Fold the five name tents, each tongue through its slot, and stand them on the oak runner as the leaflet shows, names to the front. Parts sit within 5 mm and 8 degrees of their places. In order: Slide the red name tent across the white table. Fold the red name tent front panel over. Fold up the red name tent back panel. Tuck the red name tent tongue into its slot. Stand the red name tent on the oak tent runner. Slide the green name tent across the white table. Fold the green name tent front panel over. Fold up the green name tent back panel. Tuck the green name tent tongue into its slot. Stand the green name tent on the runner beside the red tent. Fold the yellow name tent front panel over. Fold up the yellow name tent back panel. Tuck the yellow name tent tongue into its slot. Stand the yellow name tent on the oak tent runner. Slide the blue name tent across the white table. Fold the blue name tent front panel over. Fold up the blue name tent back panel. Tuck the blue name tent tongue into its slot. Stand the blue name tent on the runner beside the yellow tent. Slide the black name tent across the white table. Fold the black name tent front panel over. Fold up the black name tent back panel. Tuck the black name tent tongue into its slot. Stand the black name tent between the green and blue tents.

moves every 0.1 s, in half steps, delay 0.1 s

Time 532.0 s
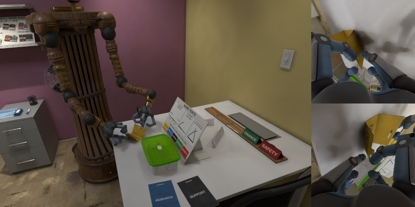C525 R441695523573565520567427492015t500500679i534500632m500534632r466500632e325638591 L466697555470579446501557582014t500500679i534500632m500466632r466500632e414637668

R510500513463414501500 L495496496507470511500
R512500514459406503500 L492496497509468512500
R513496516466422504500 L489494494507474511500
R517490521483460505500 L486490489503488505500
R519488528 L482488484
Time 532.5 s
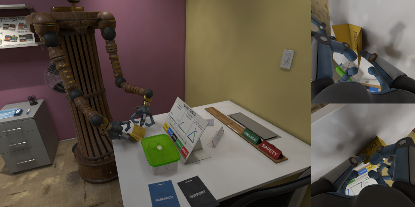C525 R444695528550575543551434555015t500500679i534500632m500534632r466500632e342632579 L465696553476580445476550583014t500500679i534500632m500466632r466500632e411638670

R520490529499498502500 L482490481500500500500
R519498525 L484494482
R518504522 L485498483
R515506520 L487500484
R509508515 L490502490
